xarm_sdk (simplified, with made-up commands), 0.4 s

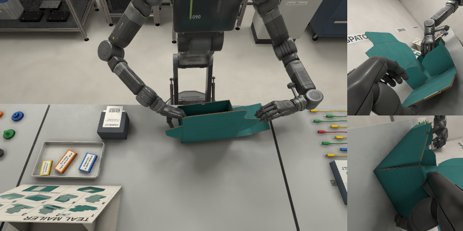R 455 -130 875, 57 18 -80, -14 98 12, 27, tips 15 26 124, 21 68 125, 5 68 125, -12 68 122, -28 70 109. L 432 244 924, 20 -67 -71, -14 70 -70, 52, tips 15 -13 124, 21 -80 125, 4 -80 125, -13 -81 121, -27 -83 109. Base. Camera 897 -156 1740, -51 0 -86, 3 100 -2
right.set_servo_cartesian([454.5, -130.3, 874.7, 171.2, 35.6, -176.8])
right.set_gripper_position(238)
right.move_thumb(14.9, 25.9, 124.1)
right.move_index(20.9, 67.5, 125.4)
right.move_middle(4.5, 68.0, 125.4)
right.move_ring(-12.2, 67.9, 121.5)
right.move_little(-27.7, 70.1, 109.0)
left.set_servo_cartesian([431.7, 244.1, 924.0, -135.4, 2.8, -166.0])
left.set_gripper_position(460)
left.move_thumb(14.9, -13.1, 124.2)
left.move_index(20.6, -79.8, 125.1)
left.move_middle(3.9, -80.4, 124.9)
left.move_ring(-12.6, -80.9, 121.4)
left.move_little(-27.4, -83.2, 109.3)
base.move(0.0, 0.0, 0.0)

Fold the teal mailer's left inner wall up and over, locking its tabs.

right.set_servo_cartesian([452.9, -123.6, 863.5, 172.0, 36.7, -176.1])
right.set_gripper_position(237)
right.move_thumb(15.0, 25.7, 124.1)
right.move_index(21.0, 67.5, 125.5)
right.move_middle(4.5, 68.8, 125.4)
right.move_ring(-12.1, 68.0, 121.5)
right.move_little(-27.8, 70.2, 109.0)
left.set_servo_cartesian([434.7, 211.3, 967.1, -135.9, 2.7, -166.1])
left.set_gripper_position(457)
left.move_thumb(15.1, -13.5, 124.2)
left.move_index(20.5, -80.0, 125.1)
left.move_middle(3.7, -81.0, 125.1)
left.move_ring(-12.6, -80.7, 121.4)
left.move_little(-27.3, -83.1, 109.0)
